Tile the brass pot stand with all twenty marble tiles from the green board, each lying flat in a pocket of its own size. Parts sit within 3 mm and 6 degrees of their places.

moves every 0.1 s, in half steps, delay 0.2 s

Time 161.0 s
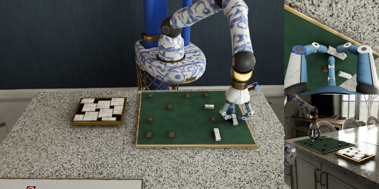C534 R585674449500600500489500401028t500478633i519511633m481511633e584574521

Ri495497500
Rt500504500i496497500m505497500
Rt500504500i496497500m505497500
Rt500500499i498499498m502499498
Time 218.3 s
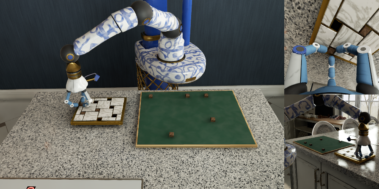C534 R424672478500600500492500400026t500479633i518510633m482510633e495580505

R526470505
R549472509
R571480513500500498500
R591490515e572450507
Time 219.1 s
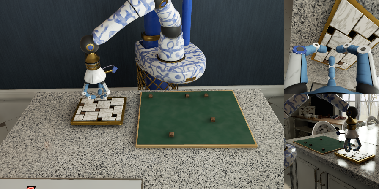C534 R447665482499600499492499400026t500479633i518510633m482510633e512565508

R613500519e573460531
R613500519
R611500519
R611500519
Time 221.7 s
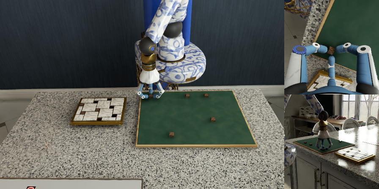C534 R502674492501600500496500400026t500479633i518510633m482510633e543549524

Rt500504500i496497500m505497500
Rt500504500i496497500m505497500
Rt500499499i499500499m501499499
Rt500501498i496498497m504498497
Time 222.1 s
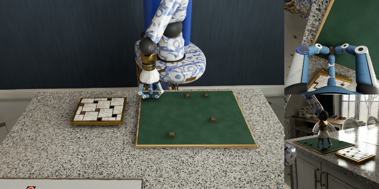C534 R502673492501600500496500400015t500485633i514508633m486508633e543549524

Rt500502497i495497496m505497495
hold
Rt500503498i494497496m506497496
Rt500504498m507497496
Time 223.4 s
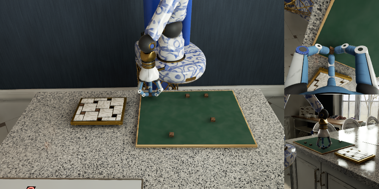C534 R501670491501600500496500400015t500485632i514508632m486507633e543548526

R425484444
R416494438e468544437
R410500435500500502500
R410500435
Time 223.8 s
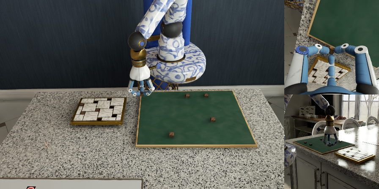C534 R490665483501600500496500400015t500485632i514508632m486507633e539551521

R410500435
R410500437
R410500435
R414500437
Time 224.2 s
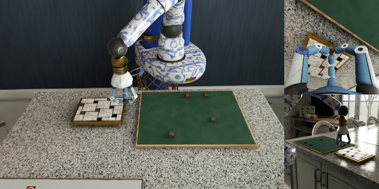C534 R471665469501600501496501400015t500485632i514508632m486507633e529562508

R425504446e441560470
R440510458
R461518470
R476520482
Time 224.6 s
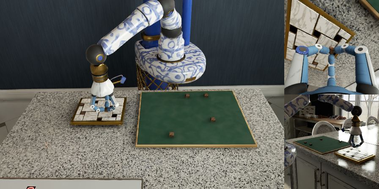C534 R454665456501600501496501400015t500485632i514508632m486507633e516575500

R489518491
R496510496
R500506498
hold
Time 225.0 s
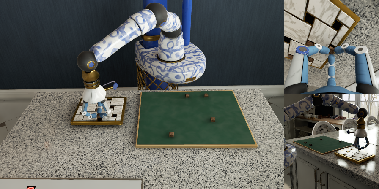C534 R448669452500600501496501400015t500485632i514508632m486507633e510581498

hold
hold
R500504500500506500500
R500508500500510500500
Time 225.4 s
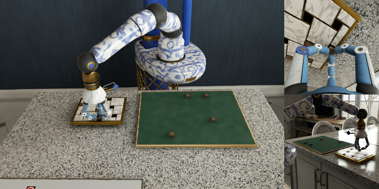C534 R448670452500600500496500400015t500485632i514508632m486507633e510582498

R500508500
R500506500
R500506500
R500506500
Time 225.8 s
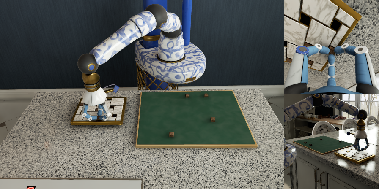C534 R448671452500600500491500400015t500485632i514508632m486507633e510582497

R500504500
hold
hold
hold
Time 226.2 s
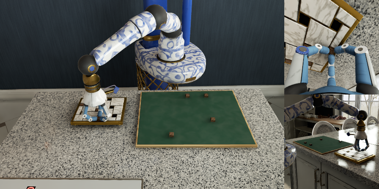C534 R448672452500600500491500400015t500485632i514508632m486507633e509583497

Rt500502499i496498498m504498498
Rt500501500i499500500m501500500
Rt500499500i501501500m499501500
Rt500498500i502501500m498501500
Rt500497500i503501500m497501500
Rt500495500i504502500m496503500
hold
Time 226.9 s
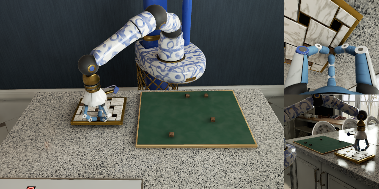C534 R448672452500600500491500400017t500484632i515508633m486508633e509583497

hold
hold
hold
hold
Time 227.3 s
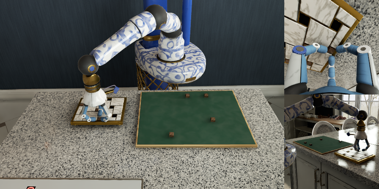C534 R448672452500600500491500400026t500479632i519510633m482510633e509583497

hold
R500490500
R502482500
R510472497
R523470492500502500500
R546474484
R567480476500502500500
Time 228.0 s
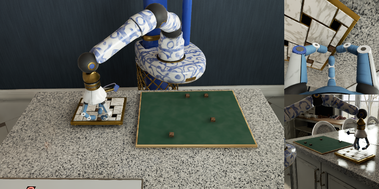C534 R448669451500600500491500400026t500479632i519510633m482511633e510581498

R585490470500502500500e561484496
R596496465500502500500e567490494
R602500464500502498500
R604500464500504498500
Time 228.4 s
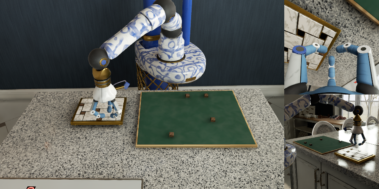C534 R461665447500600500490500401026t500479632i519510633m482511633e520577498

R602500464
R602500464502502500500
R602500464502502500500
R602500464e556508499
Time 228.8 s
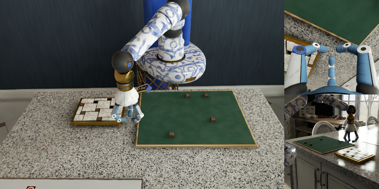C534 R483665439500600499487499401026t500479632i519510633m482511633e533575498

R602498464500502498500e552512499
R600502466
R585512470500502498500
R569520477500504500500
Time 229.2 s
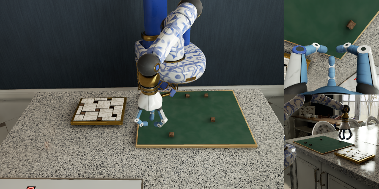C534 R504665432500600500486500401026t500479632i519510633m482511633e544577498

R546524484
R527522491
R513514495498500498500
hold
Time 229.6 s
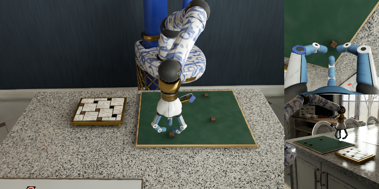C534 R519668427499600501484500401026t500479632i519510633m482511633e551580497

hold
hold
R498504500500498500500
R498508498
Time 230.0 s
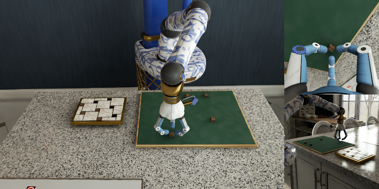C534 R520670426500600500484500401026t500479632i519510633m482511633e551581497

R498514498500498500500
R498514500
R498512502
R500508500
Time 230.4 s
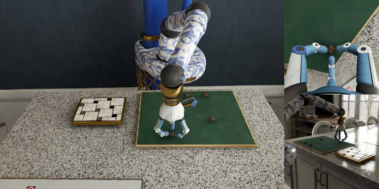C534 R520672426500600500485500401026t500479632i519510633m482511633e551582496

hold
R500500500
Rt500503501i497499500m503498500
Rt500505501i495498500m505497500
Rt500505500
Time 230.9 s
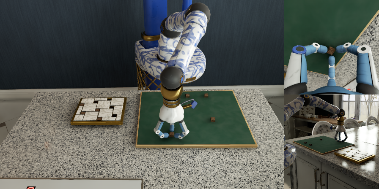C534 R520674426500600500485500401026t500479632i519510633m482511633e551583496

Rt500505500i495497500m505497500
Rt500504500i496497500m505497500
Rt500499499i499499499m502499499
Rt500501498i496498497m504498497
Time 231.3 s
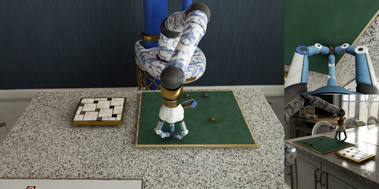C534 R520674426500600500485500401016t500484633i514508633m486508634e551583496

Rt500502497i495497496m505497495
hold
Rt500503498i494497496m506497496
Rt500504498m507497496
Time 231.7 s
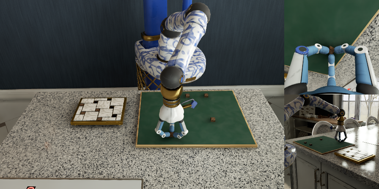C534 R520674426500600500485500401015t500484632i514508633m487507633e551583496

Ri493497495m507497495
Rt500505497i493496495
R500498500
R500492500
R498482502
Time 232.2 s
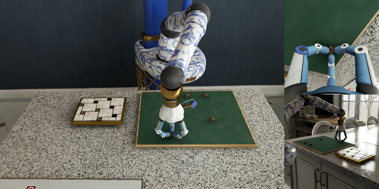C534 R520674426500600500485500401015t500484632i514508633m487507633e551583496

R489474505
R479468512500498500500
R458468522
R438470534500496500500
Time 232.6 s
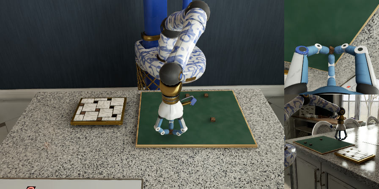C534 R519670427500600500485500401015t500484632i514508633m487507633e550581497

R420482542e475476510
R411492548502496500500
R407498547502496502500
R405500549500496502500
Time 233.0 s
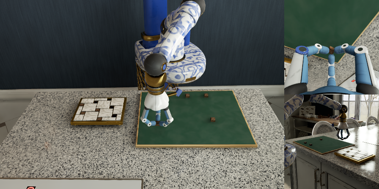C534 R505665434500600499488500401015t500484632i514508633m487507633e546575499

R405500551500496500500
R405500551500496500500
R405500549500496502500
R409500547500496502500
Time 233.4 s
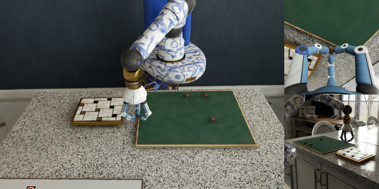C534 R485665444501600500491500400015t500484632i514508633m487507633e537572500

R422502541502496500500
R439506532502496500500e466508499
R458514522e480510496
R475518514e486510495
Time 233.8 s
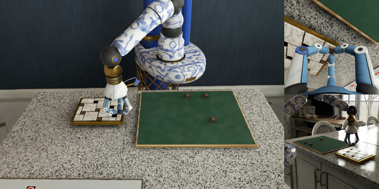C534 R467665453500600500494500400015t500484632i514508633m487507633e526570501

R487518507e492508495
R496512502e498504498
Re502502500
hold
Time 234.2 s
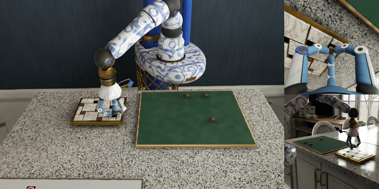C534 R462669456500600500495500400015t500484632i514508633m487507633e522573500

R502500500
hold
R500500500
hold
R500502500
R500508500498504500500
R500510500
